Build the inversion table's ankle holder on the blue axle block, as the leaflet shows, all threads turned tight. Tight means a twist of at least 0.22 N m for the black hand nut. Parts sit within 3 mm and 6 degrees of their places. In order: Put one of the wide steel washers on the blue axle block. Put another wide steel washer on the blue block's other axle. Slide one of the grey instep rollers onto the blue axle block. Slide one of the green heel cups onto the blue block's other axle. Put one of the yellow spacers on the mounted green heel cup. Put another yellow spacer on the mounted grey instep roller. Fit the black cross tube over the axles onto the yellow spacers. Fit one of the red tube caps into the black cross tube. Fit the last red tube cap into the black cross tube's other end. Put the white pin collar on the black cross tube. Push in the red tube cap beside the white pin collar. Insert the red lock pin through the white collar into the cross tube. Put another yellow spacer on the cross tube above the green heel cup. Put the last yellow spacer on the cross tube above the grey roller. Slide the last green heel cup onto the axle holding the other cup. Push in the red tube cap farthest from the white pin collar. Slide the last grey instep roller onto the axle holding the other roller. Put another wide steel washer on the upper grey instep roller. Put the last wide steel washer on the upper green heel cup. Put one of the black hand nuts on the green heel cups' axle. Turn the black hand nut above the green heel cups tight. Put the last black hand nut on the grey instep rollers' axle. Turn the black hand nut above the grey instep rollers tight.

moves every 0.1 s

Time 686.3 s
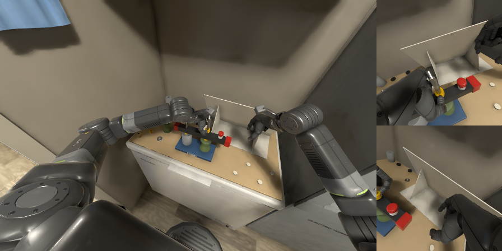C544 R569605346475597506524500597031t516515624i515579625m506543574r490540566l478539559e607595257 L522613355534593485460500408009t518470607i519437608m507455562r490458556l478458551e419584325 E523544

L499507499
hold
L500499499
hold
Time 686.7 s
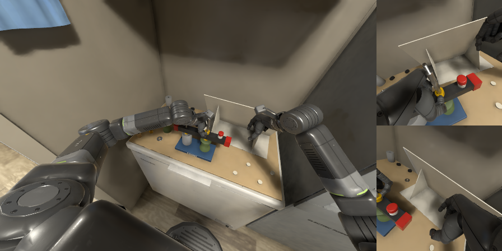C544 R569605346475597506524500597031t516515624i515579625m506543574r490540566l478539559e607595257 L522615355534593486460501408009t518470607i519437608m507455562r490458556l478458551e419585324 E523544

Lt501494498i501508496
Lt500498499i500503499
Lt500501500i500499500
Lt500502500
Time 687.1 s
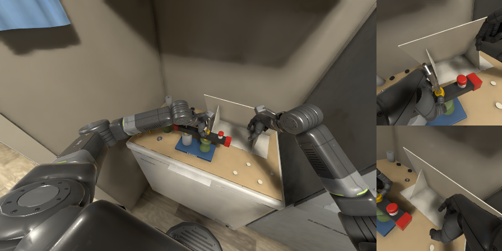C544 R569605346475597506524500597031t516515624i515579625m506543574r490540566l478539559e607595257 L522615355534593486460501408010t518471607i518437609m507455562r490458556l478458551e419585324 E523544

Lt500503500i500498500
Lt500503500i500498500
Lt499505500i499494499m500501502r500501501l500501501
Lt499505500i499493499m500501506r500503503
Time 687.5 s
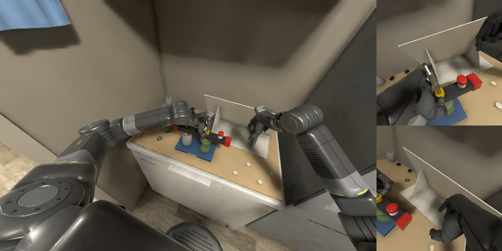C544 R569605346475597506524500597031t516515624i515579625m506543574r490540566l478539559e607595257 L522615355534593486460501408016t518475607i518433608m507455563r490458556l478459551e419585324 E523544

Lr500501506l501502505
Li499498500m500500506r500501505l501501504
Lm500500506l501502504
Lt500499499r500500502l500501504
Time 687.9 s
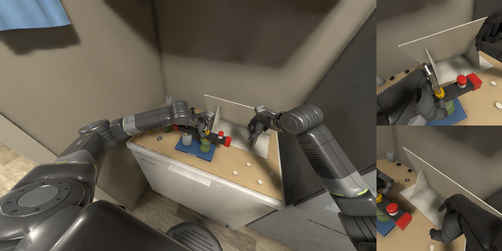C544 R569605346475597506524500597031t516515624i515579625m506543574r490540566l478539559e607595257 L522615355534593486460501408021t517478607i517428608m507456570r490460562l479460555e419585324 E523544

L500497499m500500503r500500502
L500488499r500500502
L500476498r500500502e502487506
L500462498
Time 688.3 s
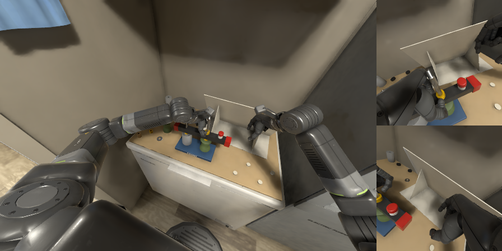C544 R569605346475597506524500597031t516515624i515579625m506543574r490540566l478539559e607595257 L522610355534593486460501408020t517477606i517429608m507456574r490460565l479461559e419583325 E523544

L498453500500499501500l500500501
L492454504498497501500
L485459508496494501500r500500501
L477467513494492501500
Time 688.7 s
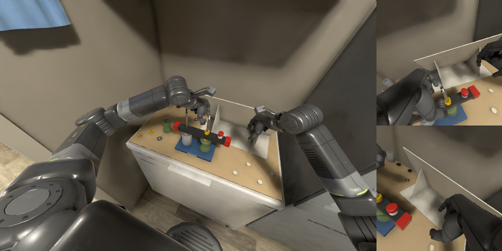C544 R569605346475597506524500597031t516515624i515579625m506543574r490540566l478539559e606595257 L519592357534593485464498407020t517477606i517429608m507456574r490460566l478461560e420575329 E523544

L472473515494491500500
L466478517495490498500
L461482519496490495500
L458492521496492493500
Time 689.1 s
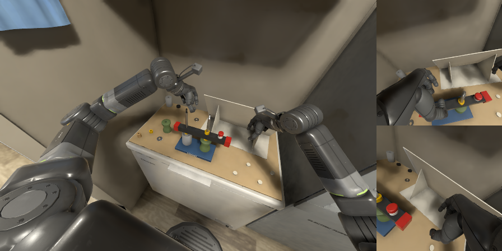C544 R569605346475597506524500597031t516515624i515579625m506543574r490540566l478539559e606595257 L505583364539590483477491403020t517477606i517429608m507456574r490460566l478461560e412570326 E523544

L460503522497496491500e464499478
L462515525496501491500e468501478
L463523529495506490500
L465527532493511491500
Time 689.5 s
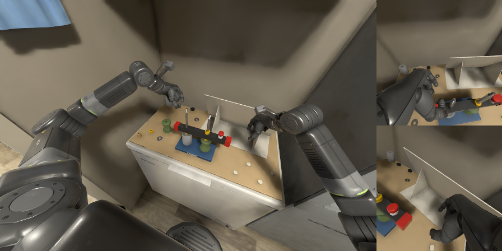C544 R569604346475597506524500597031t516515624i515579625m506543574r490540566l478539559e607595257 L489588375551583476475488404020t517477606i517429608m507456574r490460566l478461560e399570317 E523544

L466528534492513493500
L466529534492513495500
L464529530493510498500
L462530520498501501500
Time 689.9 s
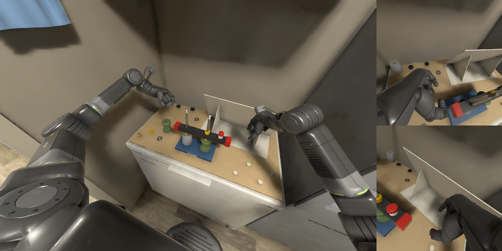C544 R569605346475597506524500597031t516515624i515579625m506543574r490540566l478539559e607595256 L474600389551575458458479412020t517477606i517429608m507456574r490460566l478461560e403575319 E523544

L462532510503492503500
L462537501507487504500
L465540497509486504500
L467543497509487504500
